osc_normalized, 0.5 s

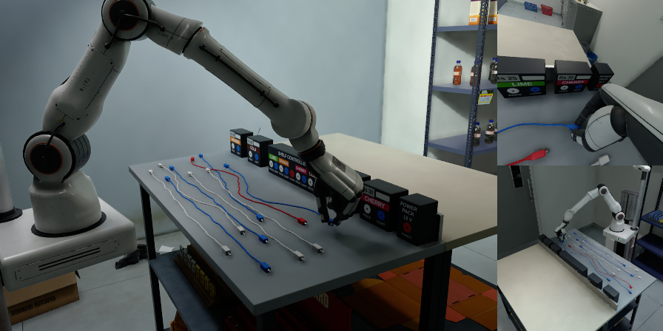R 600 -357 47, 5 28 -96, 66 -73 -18, 0, tips 22 52 176, 22 81 179, 9 64 91, -14 60 81, -31 59 73. Base. Camera -179 -1060 492, 57 77 -28, 80 -61 -4

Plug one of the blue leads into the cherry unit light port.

[-0.020, -0.010, -0.025, 0.015, -0.139, 0.394, 1.00, 0.003, 0.015, -0.003, 0.002, -0.016, -0.002, 0.000, 0.000, -0.006, -0.002, 0.003, -0.009, 0.000, 0.000, 0.000, 0.000, 0.000, 0.000]
